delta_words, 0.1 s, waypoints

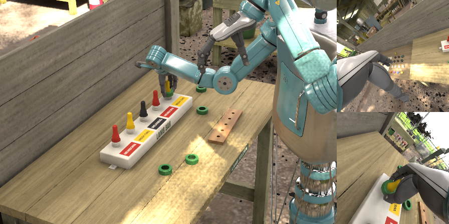R -26 1007 1996, 0 100 -1, 51 1 86, 40, tips 13 18 125, 23 73 125, 6 72 125. L 127 557 1247, 0 100 0, 97 0 24, 96, tips 15 12 123, 21 -106 124, 4 -106 125. Base. Camera 1087, -1 48 87, 100 2 0

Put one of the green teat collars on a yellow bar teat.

R near 2 cw 12 close 15t503513498i499494499m500493498 L down 1 away 1 tipaway 0 B500500500
